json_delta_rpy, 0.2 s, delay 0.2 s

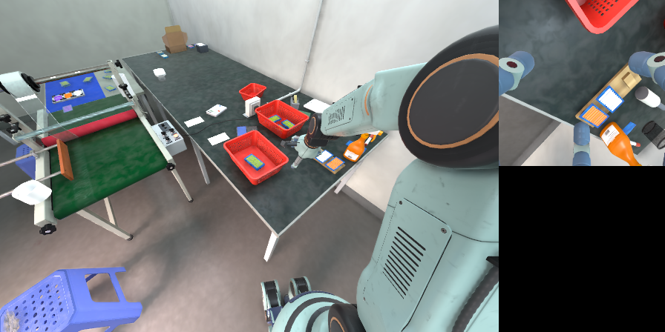R 511 -79 216, 41 -6 -91, 69 -64 35, 92, tips 0 -54 147, 46 27 147, -47 27 146. Base. Head -7 50. Camera 50 200 734, 64 -8 -77, -13 -99 0

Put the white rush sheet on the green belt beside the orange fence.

{"base": {"forward": 4.6, "left": -11.9, "turn_left": -1.5}}
